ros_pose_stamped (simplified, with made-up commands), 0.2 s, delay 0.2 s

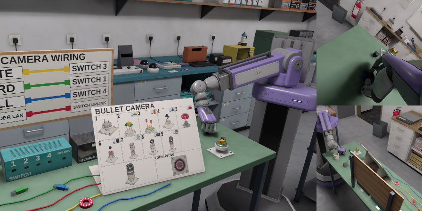R 468 -222 0, 0 0 -100, 54 84 0, 2, tips 18 31 104, 18 63 105, 7 33 78, -8 29 70, -17 30 62. Base. Camera 1721 191 604, -82 -46 -35, -51 86 8
pose: {position: {x: 0.4684, y: -0.2216, z: 0.0000}, orientation: {x: 0.281, y: 0.960, z: -0.002, w: 0.001}}
gripper: {position: 0.0020}
thumb: {thumb_x: 0.0181, thumb_y: 0.0308, thumb_z: 0.1042}
index: {index_x: 0.0182, index_y: 0.0629, index_z: 0.1047}
middle: {middle_x: 0.0068, middle_y: 0.0329, middle_z: 0.0780}
ring: {ring_x: -0.0080, ring_y: 0.0291, ring_z: 0.0705}
little: {little_x: -0.0168, little_y: 0.0303, little_z: 0.0618}
base: {forward: 0.0000, left: 0.0000, turn_left: 0.000}

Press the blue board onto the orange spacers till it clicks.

pose: {position: {x: 0.4704, y: -0.2201, z: 0.0148}, orientation: {x: 0.281, y: 0.960, z: -0.002, w: 0.001}}
gripper: {position: 0.0000}
thumb: {thumb_x: 0.0183, thumb_y: 0.0339, thumb_z: 0.1028}
index: {index_x: 0.0188, index_y: 0.0578, index_z: 0.1025}
middle: {middle_x: 0.0068, middle_y: 0.0325, middle_z: 0.0737}
ring: {ring_x: -0.0079, ring_y: 0.0289, ring_z: 0.0654}
little: {little_x: -0.0159, little_y: 0.0304, little_z: 0.0598}
